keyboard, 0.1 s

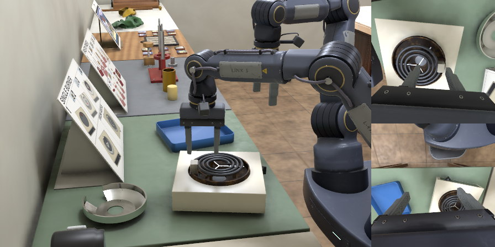R 211 419 1204, 0 100 0, 21 0 -98, 110. L 35 519 1069, 0 100 0, -100 0 8, 58. Base. Camera 653, -1 39 92, 100 2 0

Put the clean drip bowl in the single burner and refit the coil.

L> a1 r1 w2
